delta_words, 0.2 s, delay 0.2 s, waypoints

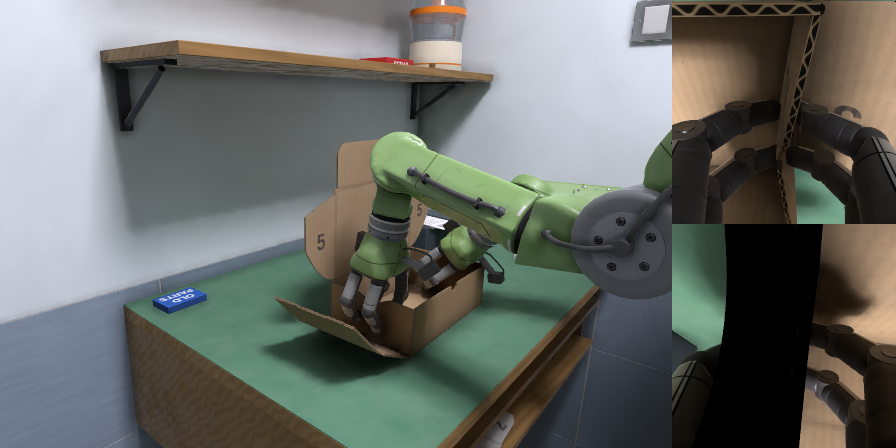R 185 329 881, -48 68 56, -64 16 -75, 5, tips 18 -4 144, 18 17 143, -18 13 144, -18 -7 145. L 58 335 675, -12 99 11, -67 0 -75, 0, tips 19 6 145, 18 -9 140, -18 -6 138, -18 8 138. Base. Camera 366, 0 26 97, 100 -1 0

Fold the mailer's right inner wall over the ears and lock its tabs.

R right 7 down 23 near 1 tipaway 2 tipleft 2 close 5t500509495i500492497m500484493r500519490 L left 1 down 3 away 1 tipaway 0t500492496i500506498m500508496r500493497 B500500501
